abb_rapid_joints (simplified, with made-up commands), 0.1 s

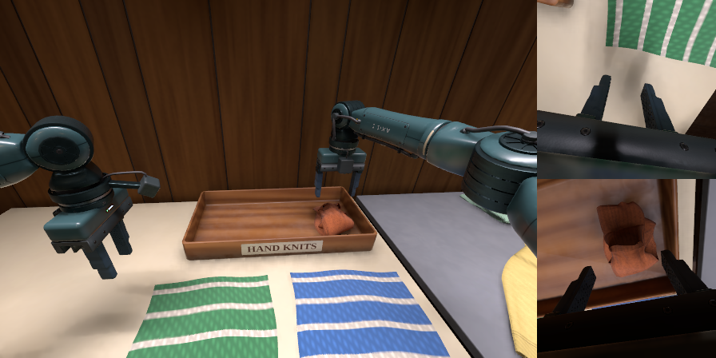R joints 103 21 -105 45 -74 92 24, 622 -224 898, -1 0 -100, -2 -100 0, 86. L joints 102 57 -88 114 102 -99 -32, 401 239 913, -1 0 -100, -100 1 1, 40. Torso joints 255. Base. Camera 120 -6 1211, 88 -6 -47, -7 -100 0
T_ROB_R: MoveAbsJ [103.2,21.2,-105.1,45.5,-73.8,91.7,23.7], v10, fine, tool0;
T_ROB_R: g_MoveTo 85.5;
T_ROB_L: MoveAbsJ [102.4,57.4,-87.5,114.3,101.9,-99.0,-32.5], v10, fine, tool0;
T_ROB_L: g_MoveTo 40.4;
Set_torso [255.2];
Set_base [0.0,0.0,0.0];

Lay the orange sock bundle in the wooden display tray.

T_ROB_R: MoveAbsJ [103.4,22.5,-105.2,48.1,-74.2,90.5,25.0], v150, fine, tool0;
Set_base [0.0,0.2,0.0];
